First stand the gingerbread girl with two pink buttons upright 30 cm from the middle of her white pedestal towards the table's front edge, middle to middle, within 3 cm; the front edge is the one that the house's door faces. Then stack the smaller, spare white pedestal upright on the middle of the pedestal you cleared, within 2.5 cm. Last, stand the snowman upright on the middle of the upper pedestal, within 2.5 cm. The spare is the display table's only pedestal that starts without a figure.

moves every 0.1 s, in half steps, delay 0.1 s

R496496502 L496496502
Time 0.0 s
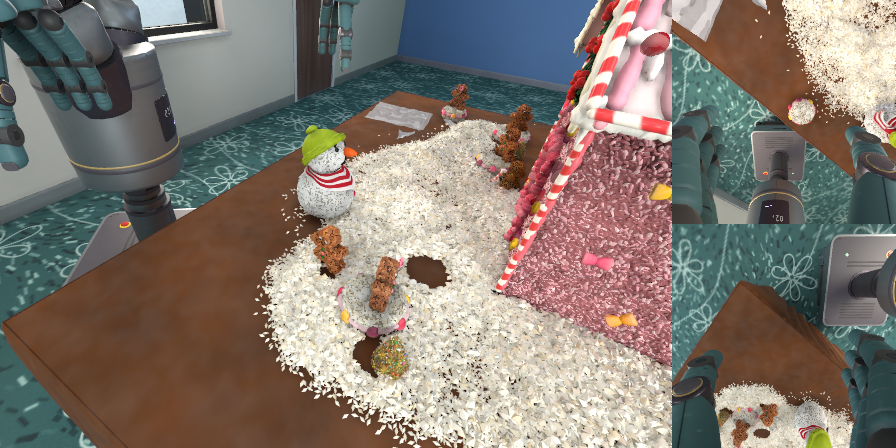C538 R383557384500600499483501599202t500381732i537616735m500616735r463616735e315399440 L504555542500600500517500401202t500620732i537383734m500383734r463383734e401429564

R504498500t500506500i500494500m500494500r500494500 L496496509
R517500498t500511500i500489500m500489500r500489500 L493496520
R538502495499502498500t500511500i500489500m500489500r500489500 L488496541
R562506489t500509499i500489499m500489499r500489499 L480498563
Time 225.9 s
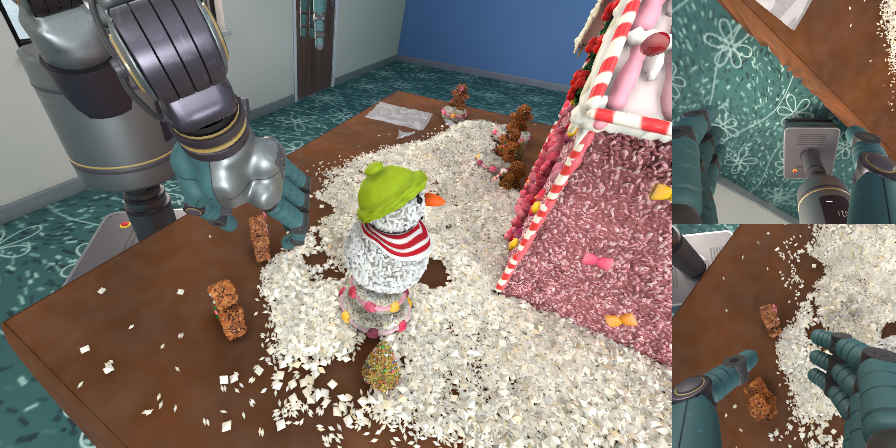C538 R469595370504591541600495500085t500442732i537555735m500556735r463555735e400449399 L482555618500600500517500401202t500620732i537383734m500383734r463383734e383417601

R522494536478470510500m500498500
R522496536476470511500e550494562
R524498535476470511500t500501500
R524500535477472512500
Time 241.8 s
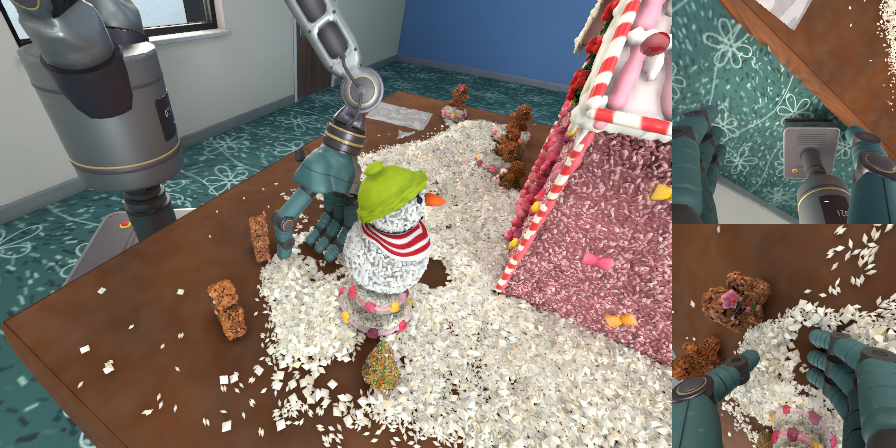C538 R489626387472593476570537560079t500444732i537552735m500552735r463552734e438467440 L482555618500600500517500401202t500620732i537383734m500383734r463383734e383417601

hold
R493498499
R487498498i500501500m500502500
R483498493
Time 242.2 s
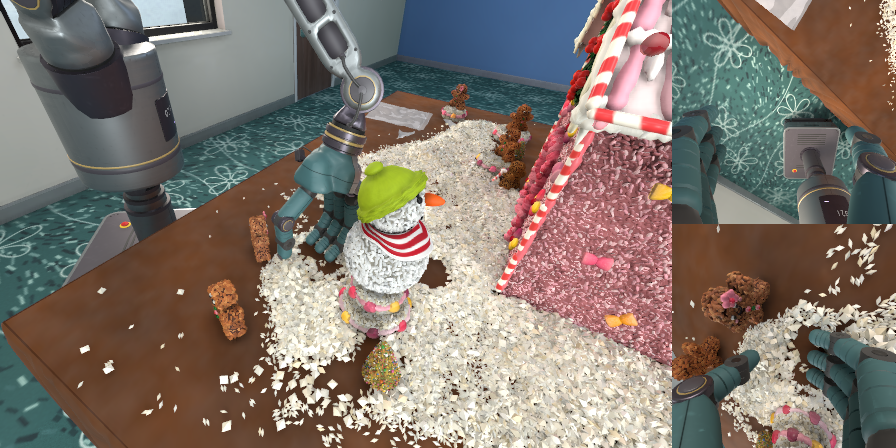C538 R488626387472593476570537561080t500444732i537552734m500552734r463552734e438466440 L482555618500600500516500401202t500620732i537383734m500383734r463383734e383417601

R481498490r500501500
R479498486
R479498486r500501500
R478498485
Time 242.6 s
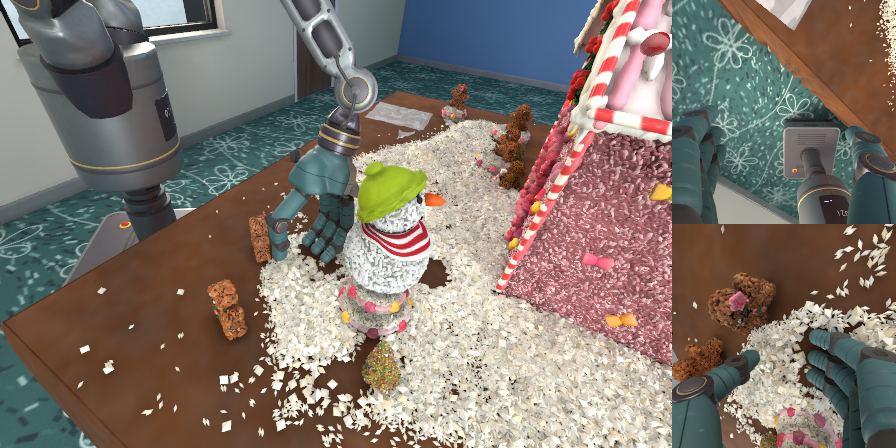C538 R485626385472593476571537561080t500444732i537553734m500553734r463553734e436465438 L482555618500600500516500401202t500620732i537383734m500383734r463383734e383417601

R478498485
R481498486
R484498488
R486498492
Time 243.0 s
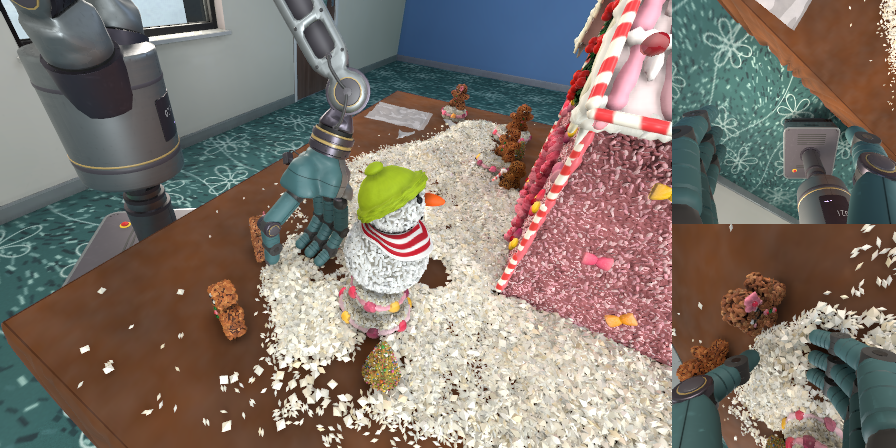C538 R482626382472593476571537561080t500444732i537553734m500553734r463553734e435463437 L482555618500600500517500401202t500620732i537383734m500383734r463383734e383417601

R490496494
R492492498
R496484500
R502468504m500500501
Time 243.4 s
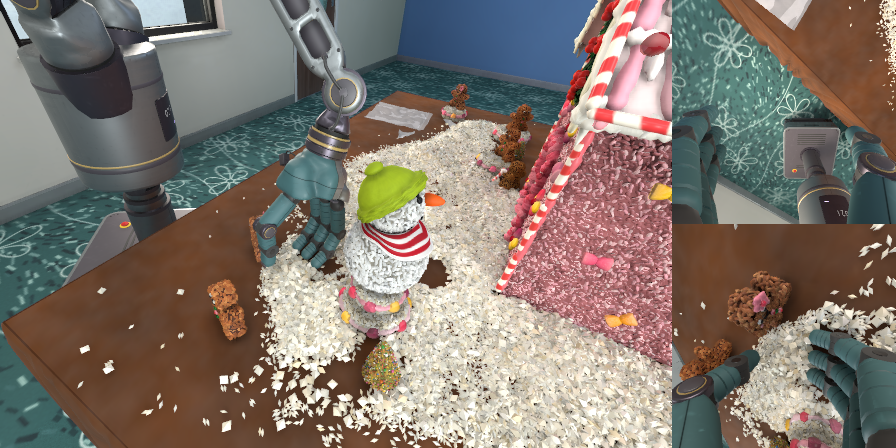C538 R481626381472593476571537561081t500444732i537553734m500553734r463553734e435463436 L482555618500600500516500401202t500620732i537383734m500383734r463383734e383417601

R505452502m500499500
R504436495m500499500
R502426487
R504436486
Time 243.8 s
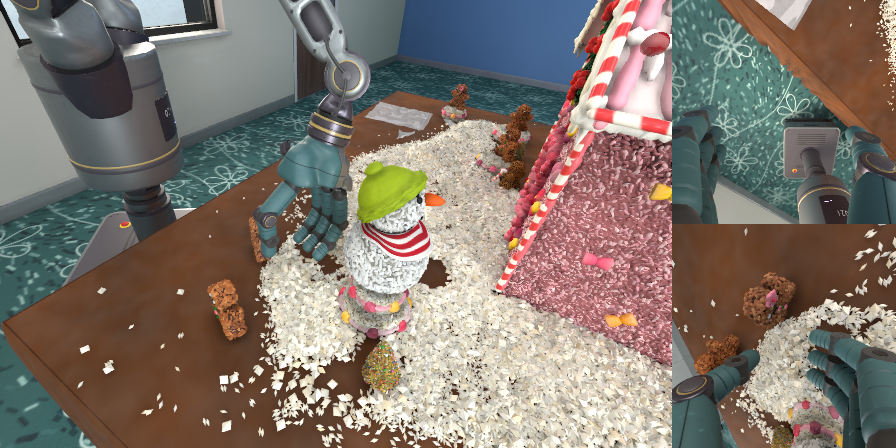C538 R482615380472593475570537561080t500444732i537553734m500553735r463553734e431456437 L482555618500600500516500401202t500620732i537383734m500383734r463383734e383417601

R502456492
R501480497
hold
hold
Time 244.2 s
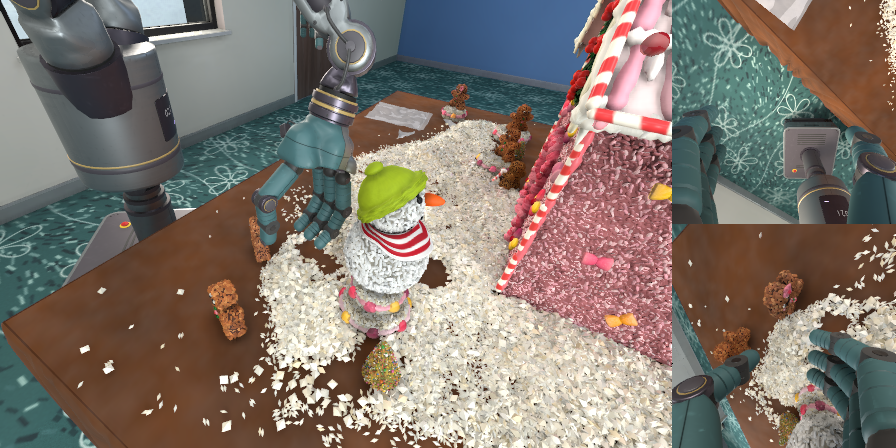C538 R483608378472593476570537561080t500444732i537553734m500553735r463553734e429453436 L482555618500600500517500401202t500620732i537383734m500383734r463383734e383417601

R496496502
hold
R501502506
R508512510
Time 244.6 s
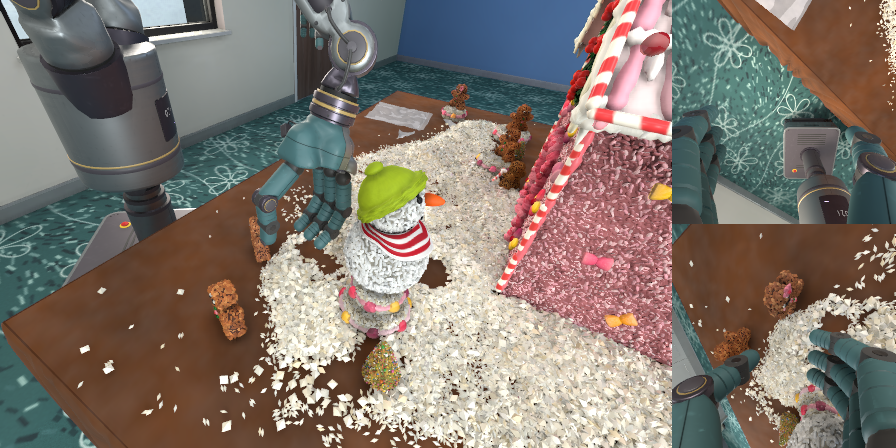C538 R483608378471593476570538560080t500444732i537553734m500553735r463553734e430454436 L482555618500600500516500401202t500620732i537383734m500383734r463383734e383417601

R516530516
R520546521
R518556520
R513556516
